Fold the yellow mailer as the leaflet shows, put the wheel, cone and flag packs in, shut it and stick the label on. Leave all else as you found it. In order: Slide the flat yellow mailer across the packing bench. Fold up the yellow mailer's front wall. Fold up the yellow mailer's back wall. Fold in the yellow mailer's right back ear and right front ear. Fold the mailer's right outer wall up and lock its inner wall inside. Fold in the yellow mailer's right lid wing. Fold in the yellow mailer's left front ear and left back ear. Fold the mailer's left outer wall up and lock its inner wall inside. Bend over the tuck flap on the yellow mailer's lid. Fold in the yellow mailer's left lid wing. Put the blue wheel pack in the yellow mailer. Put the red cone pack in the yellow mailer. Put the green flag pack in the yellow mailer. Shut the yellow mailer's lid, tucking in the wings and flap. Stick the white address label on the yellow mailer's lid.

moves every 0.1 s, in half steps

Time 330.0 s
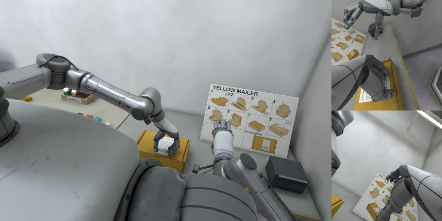C531 R556615403514554583514416553104t509490633i525610636m506613636r488613632e585615269 L505636404480598490402480498039t514478634i525421635m507424634r489422631e406557411

Lr499492502
L497488497t499503500i500491501m500487503r499489501
L495452498t499507500i500486500m500482502r499485500e499464503
L476432510502494499500t498509500i500489499m500481500r500487499e469450504
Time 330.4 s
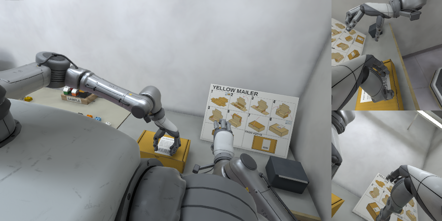C531 R556615403514554583514416553104t509490633i525610636m506613636r488613632e585615269 L505632403480597489402480499053t513481634i525413636m507411637r488411632e405554411

L442442527506484493500t498511500i500493499m500493499r501494499e427460501
L413466541506476489500t498511500i500494500m500497499r501496500
L402474547508474488500t498511500i500493500m500498500r500494500
L404478546508474488500t498511500i500491500m500493500r500491500
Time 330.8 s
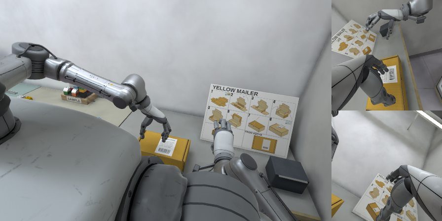C531 R556615403514554583514416553104t509490633i525610636m506613636r488613632e585614268 L491623411488599492402487484075t511494634i525403636m507402636r489402631e386549410

L411476546508474488500t498511500i500490500m500491500r500490500
L410476544509474490500t498511499i500491500m500490499r500490500
L410476544509474490500t499508499i500492500m500491500r500492500
L408476545509474490500t499505499i500495499m500494500r500494500
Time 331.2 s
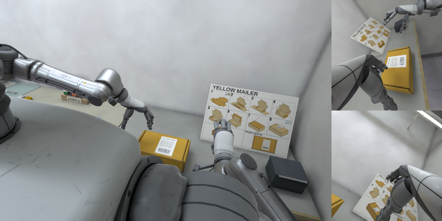C531 R556615403514554583514416553104t509490633i525610636m506613636r488613632e585614268 L475619420496600496406495467099t509507634i525391636m507392635r489391631e364549404

L408476545508474488500r500497500
L410476544508474488500e417492453
L410478544509474490500e423490453
L430482534508480493500
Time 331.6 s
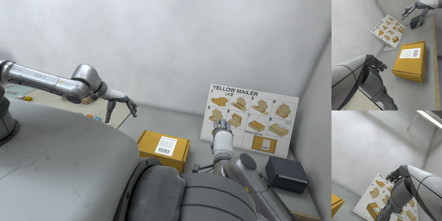C531 R556615403514554583514416553104t509490633i525610636m506613636r488613632e585615269 L455613431506600503415507448103t509510633i525389635m507387636r489386631e346548394

L465490516
L493496503
hold
hold
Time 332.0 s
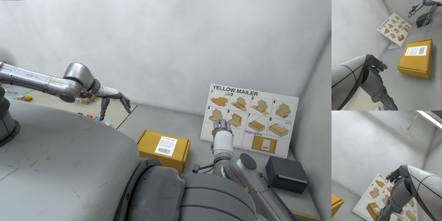C531 R556615403514554583514416553104t509490633i525610636m506613636r488613632e585615269 L451612434507600505417509445103t509510633i525389635m507387636r489386631e342548392

hold
hold
L500500496
hold
hold
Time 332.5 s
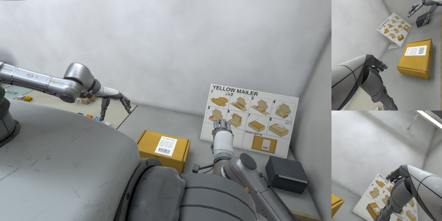C531 R556615403514554583514416553104t509490633i525610636m506613636r488613632e585615269 L451612434507600505417509445103t509510633i525389635m507387636r489386631e342548392

hold
hold
hold
hold
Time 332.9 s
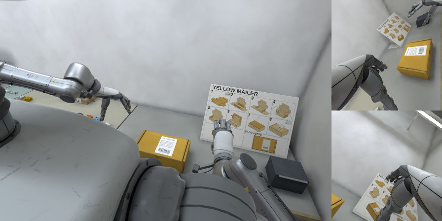C531 R556615403514554583514416553104t509490633i525610636m506613636r488613632e585615269 L451612434507600505417509445103t509510633i525389635m507387636r489386631e342548392

hold
hold
hold
hold
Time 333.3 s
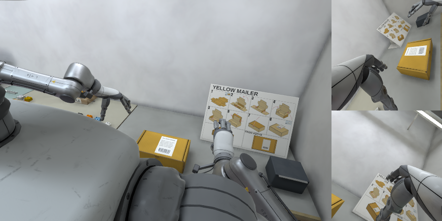C531 R556615403514554583514416553104t509490633i525610636m506613636r488613632e585615269 L451612434507600505417509445103t509510633i525389635m507387636r489386631e342548392

done
